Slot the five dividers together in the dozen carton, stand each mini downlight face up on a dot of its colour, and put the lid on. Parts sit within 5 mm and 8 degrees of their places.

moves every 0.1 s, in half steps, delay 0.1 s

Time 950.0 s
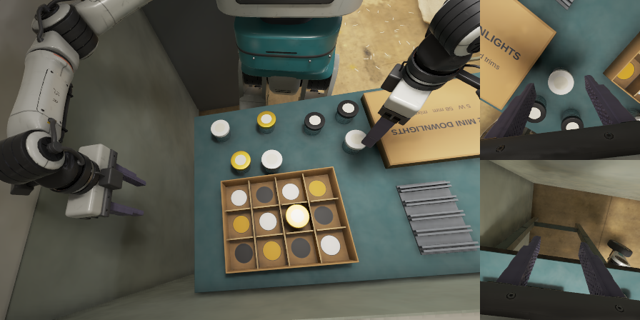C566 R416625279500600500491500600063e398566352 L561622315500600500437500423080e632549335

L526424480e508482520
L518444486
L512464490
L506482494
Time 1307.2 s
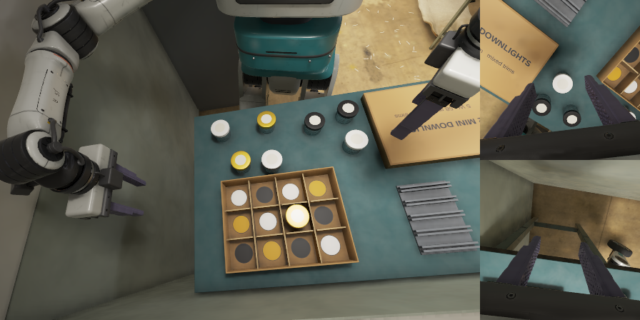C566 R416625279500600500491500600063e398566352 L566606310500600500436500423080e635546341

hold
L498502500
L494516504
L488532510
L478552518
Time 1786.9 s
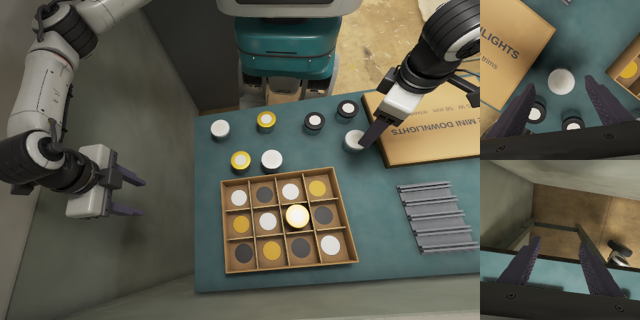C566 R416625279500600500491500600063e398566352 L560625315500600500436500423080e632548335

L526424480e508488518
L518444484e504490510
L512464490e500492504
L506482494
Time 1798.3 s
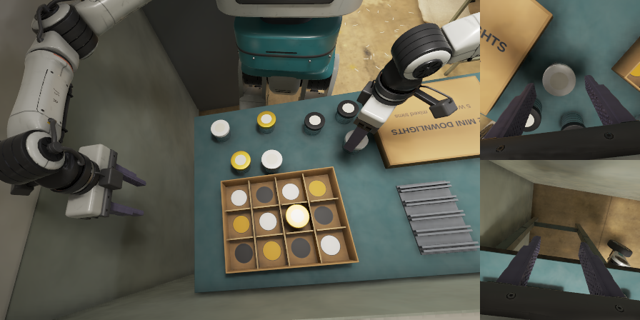C566 R416625279500600500491500600063e398566352 L555638319500600499436499423080e627551328

L524430482
L530414477e521482538
L532406473502500498500
L530410475
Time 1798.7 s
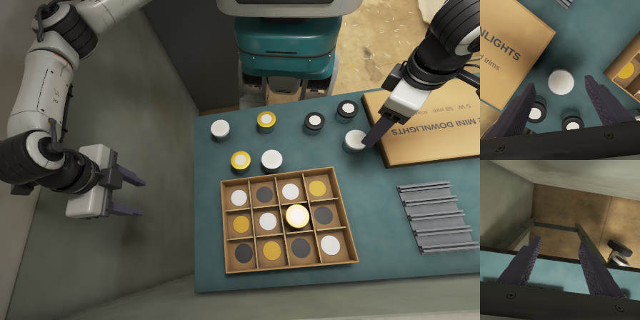C566 R416625279500600500491500600063e398566352 L561622315499600499436499423080e633549336

L526424480
L520446484
L512464490
L506482496
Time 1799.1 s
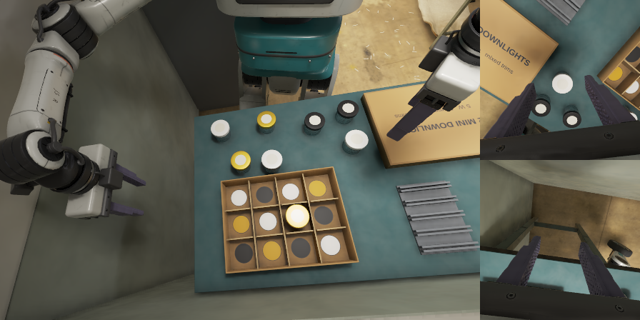C566 R416625279500600500491500600063e398566352 L566607311500600500436500423080e635547340

L502496498
hold
hold
L494516506
L486532512
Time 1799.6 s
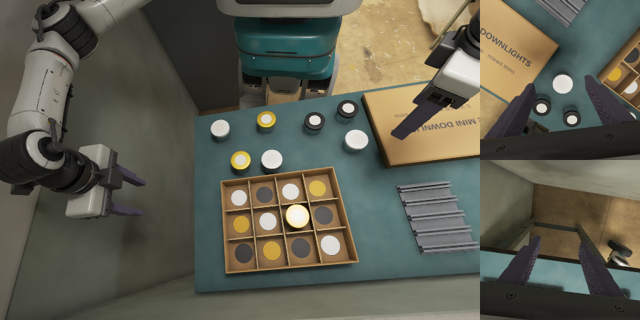C566 R416625279500600500491500600063e398566352 L566606310500600500436500423080e635546340

L478554518e492500488
L470570523e490500482
L466584529e482506472
L464592529e479508464
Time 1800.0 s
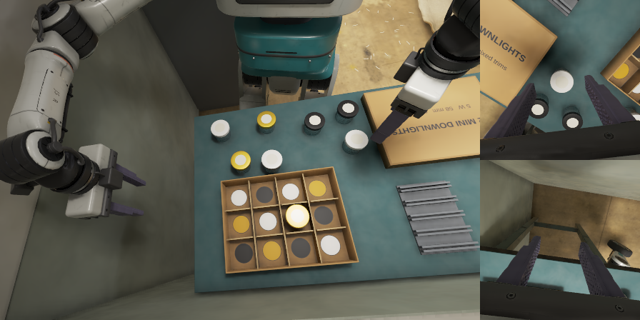C566 R416625279500600500491500600063e398566351 L561619315501600500436500423080e633547337

L470586525
L478574518
L488556510
L496538504
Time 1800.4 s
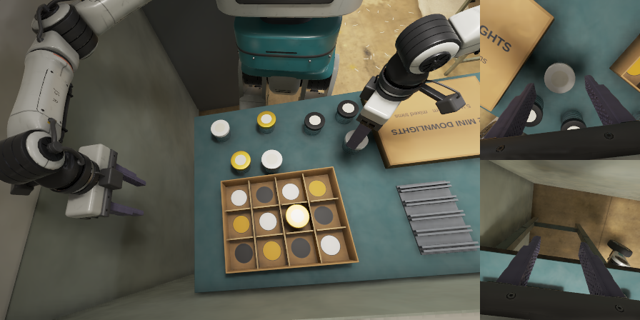C566 R416625279500600500491500600063e398566351 L555637320501600500436501423080e627549329

L498520502
hold
hold
hold
L506484494
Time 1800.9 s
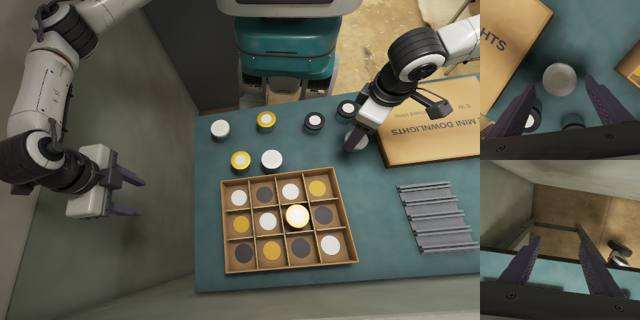C566 R416625279500600500491500600063e398566352 L555641320500600500436500423080e626551327

L512466490
L518446486
L522430480e525486534
L528414476500500500500e527482540
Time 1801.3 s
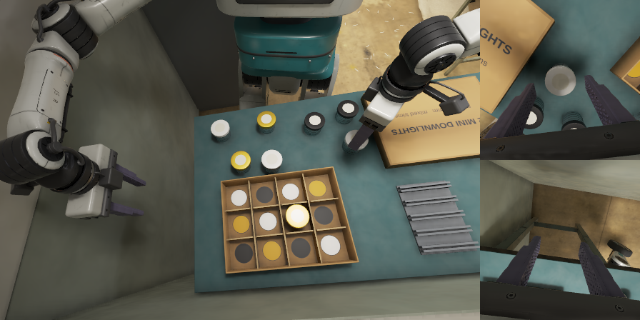C566 R416625279500600500491500600063e398566352 L557634318500600500436500423080e629550331

L532406473e523484538
L530412475
L526424480
L520444484
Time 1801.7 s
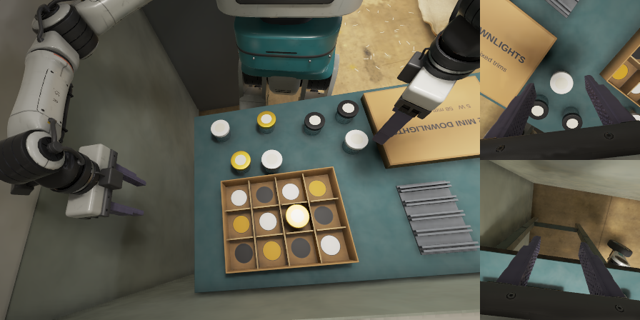C566 R416625279500600500491500600063e398566352 L563615313499600500436499423080e634547339

L512464490
L506484496
hold
hold
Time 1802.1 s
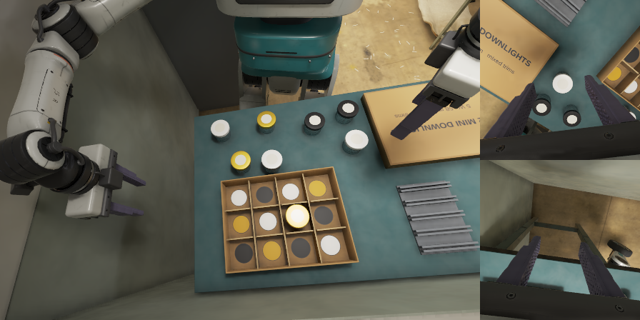C566 R416625279500600500491500600063e398566352 L566606310500600500436500423080e635546340

L494514504
L486532510
L476554518
L470572525e488502480
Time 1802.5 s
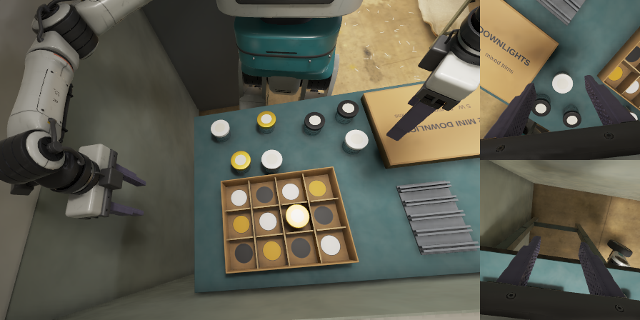C566 R416625279500600500491500600063e398566351 L565609311500600500436500423080e635547339

L466586529e482502472
L464590529e477506464
L470586525e473512462
L480574518e481514470
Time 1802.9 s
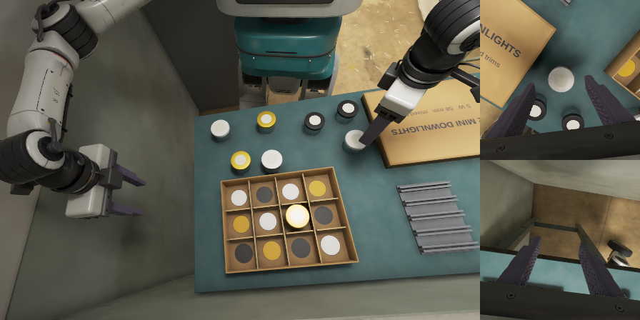C566 R416625279500600500491500600063e398566351 L558627317500600500436500423080e630547333

L488556510
L494538504
L498520502
hold
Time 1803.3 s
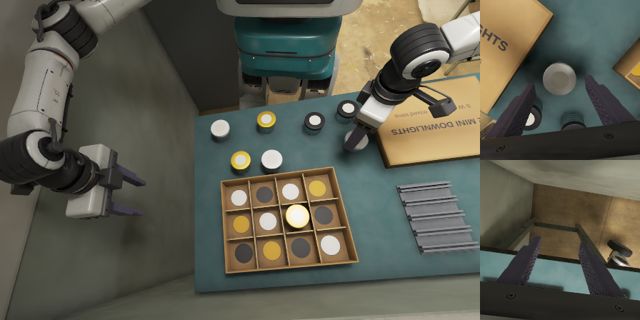C566 R416625279500600500491500600063e398566351 L555640320500600500436500423080e626550327

hold
hold
L506484496
L512466490
